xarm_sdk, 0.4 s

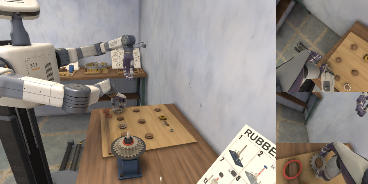R 408 264 33, 3 -1 -100, 34 94 0, 51, tips 14 14 124, 23 79 125, 6 81 125, -10 40 61, -21 40 56. L 469 363 240, 12 -67 -74, 13 -73 68, 31, tips 24 -57 117, 21 -103 125, 4 -103 125, -12 -104 122, -28 -102 103. Base. Camera 734 -654 526, -19 91 -36, 98 21 0
right.set_servo_cartesian([408.2, 263.8, 33.5, 179.8, 1.5, 160.4])
right.set_gripper_position(448)
right.move_thumb(14.5, 14.2, 124.4)
right.move_index(23.4, 78.5, 125.3)
right.move_middle(6.2, 81.2, 125.2)
right.move_ring(-9.8, 40.1, 61.1)
right.move_little(-20.8, 39.8, 55.6)
left.set_servo_cartesian([469.4, 362.6, 239.5, 137.4, 0.0, 9.9])
left.set_gripper_position(278)
left.move_thumb(23.8, -57.0, 116.8)
left.move_index(21.2, -103.3, 125.0)
left.move_middle(4.2, -103.3, 125.3)
left.move_ring(-12.5, -103.7, 121.8)
left.move_little(-27.7, -102.3, 103.4)
base.move(0.0, 0.0, 0.0)

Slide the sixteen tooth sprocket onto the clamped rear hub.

right.set_servo_cartesian([408.4, 263.0, 40.2, 180.0, 1.5, 160.5])
right.set_gripper_position(320)
right.move_thumb(16.5, 30.9, 122.2)
right.move_index(22.5, 70.7, 124.2)
right.move_middle(6.2, 73.3, 123.4)
right.move_ring(-9.7, 40.5, 57.8)
right.move_little(-20.7, 39.6, 52.6)
left.set_servo_cartesian([469.8, 362.8, 239.1, 137.4, 0.0, 9.9])
left.set_gripper_position(273)
left.move_thumb(23.8, -57.0, 116.7)
left.move_index(21.1, -103.2, 125.4)
left.move_middle(4.1, -103.7, 125.6)
left.move_little(-28.1, -102.4, 103.6)
base.move(0.0, 0.1, 0.0)
